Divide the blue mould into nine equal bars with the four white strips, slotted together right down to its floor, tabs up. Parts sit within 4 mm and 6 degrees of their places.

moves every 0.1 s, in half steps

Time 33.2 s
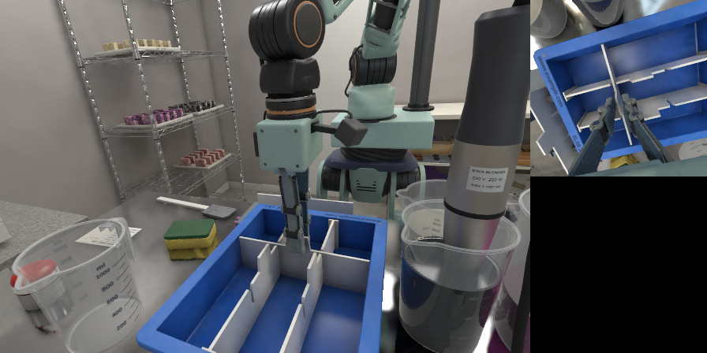C522 R507555337501600499459499409015e563445392

R501452506
R504442533
R510454570
R515474594
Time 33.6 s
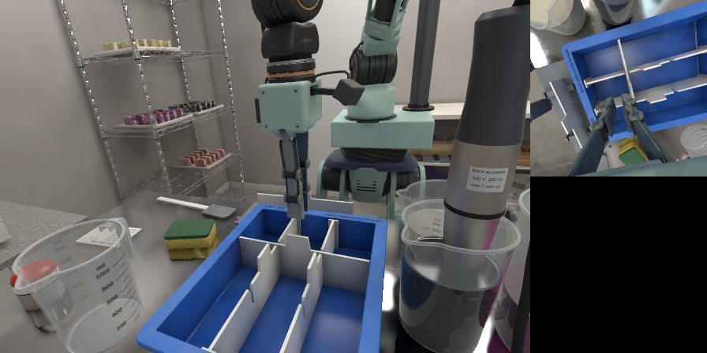C522 R508545348500600498459499409015e565437399

R516490605503498501500
R516498607
R516500607
R514500597
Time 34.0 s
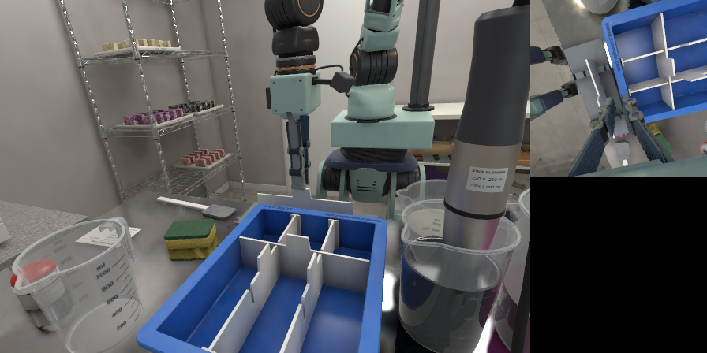C522 R512544371500600499460499408015e568425414

R512500578
R508500547
R502500519
hold
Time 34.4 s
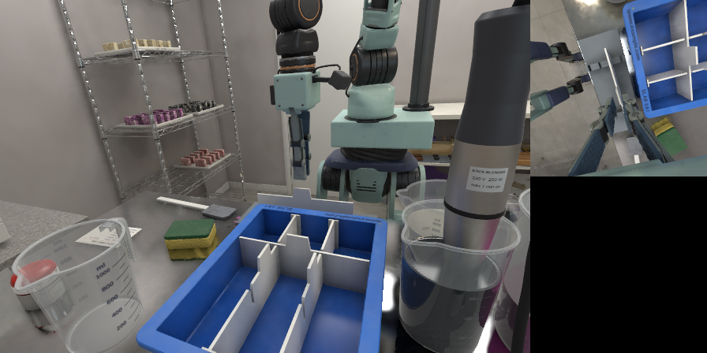C522 R513544380500600499460499408015e569421422

hold
R499502498502498499500
R500516500
R500534500
